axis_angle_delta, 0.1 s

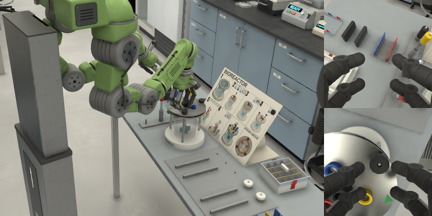R 477 -55 204, 0 0 -100, -99 -12 0, 31, tips 18 -23 147, 18 24 146, -18 23 146, -18 -24 147. L 535 225 247, 64 17 -75, 25 -97 0, 32, tips 18 24 147, 18 -24 147, -18 -25 147, -18 24 147. Base. Camera -481 -1223 1033, 51 71 -49, 82 -57 3

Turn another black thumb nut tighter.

right position: -0.1 0.0 -1.2; rotation: -0.03 0.04 1.00 1.1; gripper: 3.1; thumb: 0.0 0.1 -0.1; index: 0.0 0.0 0.0; middle: 0.0 0.0 -0.1; ring: 0.0 0.0 0.0
left position: 0.0 0.0 0.0; gripper: 3.2; index: 0.0 0.0 0.1; middle: 0.0 0.0 0.0; ring: 0.0 0.0 0.0
base: 0.0 0.0 0.0
